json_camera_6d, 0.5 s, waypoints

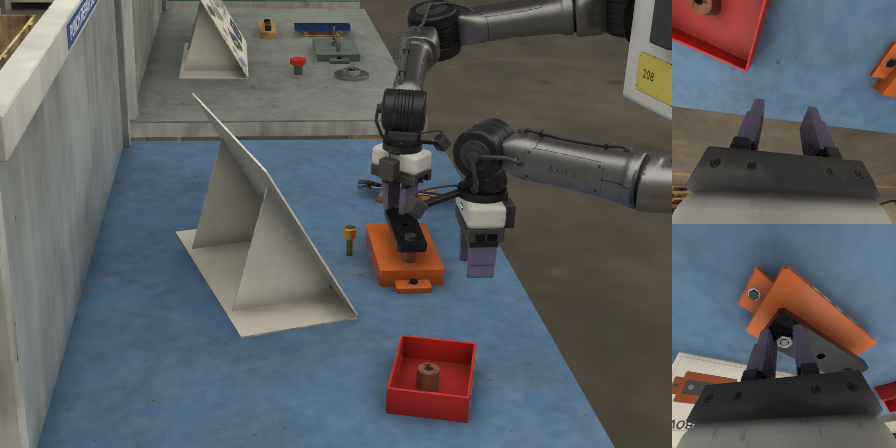R 114 -38 1878, -2 92 39, 78 26 -57, 24. L 205 54 1531, -2 92 39, -8 -39 92, 46. Base. Camera 787, 2 -92 -39
{"right": {"position": [0.114, -0.038, 1.878], "rotation": [0.624, -0.294, 0.724, 0.781, 0.264, -0.566], "gripper": 0.024}, "left": {"position": [0.205, 0.054, 1.531], "rotation": [-0.997, 0.017, -0.080, -0.080, -0.395, 0.915], "gripper": 0.046}, "base": [0.000, 0.000, 0.000]}

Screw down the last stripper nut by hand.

{"right": {"position": [0.114, -0.038, 1.878], "rotation": [0.589, -0.305, 0.748, 0.808, 0.250, -0.534], "gripper": 0.000}, "left": {"position": [0.205, 0.053, 1.531], "rotation": [-0.997, 0.017, -0.080, -0.080, -0.395, 0.915], "gripper": 0.046}, "base": [0.000, 0.000, 0.000]}
